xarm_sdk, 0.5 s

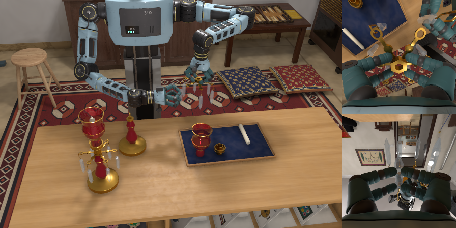R 409 176 224, -1 100 1, -100 -1 0, 6, tips 19 -11 108, 19 11 108, -19 11 108, -19 -11 108. L 370 251 262, -3 -3 -100, -48 -88 4, 21, tips 19 18 109, 19 -19 109, -19 -18 109, -19 18 109. Base. Camera 1660 -7 1118, -78 8 -62, 10 100 1
right.set_servo_cartesian([408.5, 175.8, 224.2, 17.7, 89.2, 108.2])
right.set_gripper_position(42)
right.move_thumb(18.6, -11.0, 108.4)
right.move_index(18.6, 10.7, 107.9)
right.move_middle(-18.6, 10.7, 108.0)
right.move_ring(-18.6, -11.3, 108.1)
left.set_servo_cartesian([369.6, 250.6, 262.2, 177.6, 0.4, -28.6])
left.set_gripper_position(160)
left.move_thumb(18.6, 18.5, 108.7)
left.move_index(18.6, -18.8, 108.6)
left.move_middle(-18.6, -18.4, 109.0)
left.move_ring(-18.6, 18.1, 108.9)
base.move(0.0, 0.0, 0.0)

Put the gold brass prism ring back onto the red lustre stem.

right.set_servo_cartesian([405.4, 202.2, 219.9, 60.8, 89.6, 151.8])
right.set_gripper_position(0)
right.move_thumb(18.6, -9.0, 107.2)
right.move_index(18.6, 7.7, 105.9)
right.move_middle(-18.6, 8.1, 106.2)
right.move_ring(-18.6, -8.2, 106.0)
left.set_servo_cartesian([369.4, 250.7, 263.0, 177.6, 0.4, -28.6])
left.set_gripper_position(47)
left.move_thumb(18.6, 9.3, 102.5)
left.move_index(19.6, -6.4, 101.1)
left.move_middle(-17.6, -6.5, 101.0)
left.move_ring(-17.6, 6.2, 100.9)
base.move(-0.1, 0.1, 0.0)
